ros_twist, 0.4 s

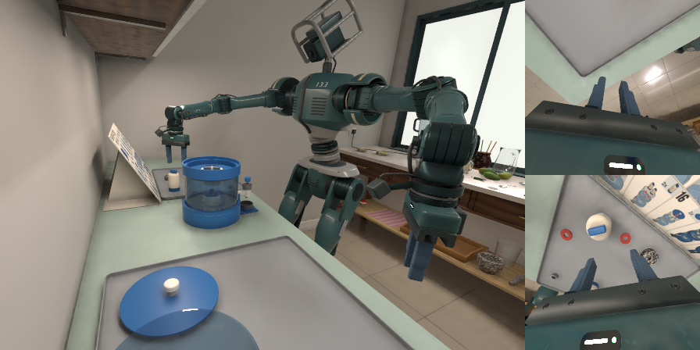R 544 -359 123, 0 1 -100, 59 -80 -1, 61. L 482 614 152, 0 0 -100, -82 -57 0, 25. Base. Camera 920 743 407, -59 -75 -28, -79 60 6

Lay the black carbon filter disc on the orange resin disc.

right_twist: {linear: {x: -0.002, y: -0.202, z: -0.105}, angular: {x: 0.00, y: -0.01, z: -0.04}}
right_gripper: {position: 0.061}
left_twist: {linear: {x: 0.000, y: 0.000, z: 0.000}, angular: {x: 0.00, y: 0.00, z: 0.00}}
left_gripper: {position: 0.025}
cmd_vel: {linear: {x: 0.000, y: 0.000}, angular: {z: 0.000}}
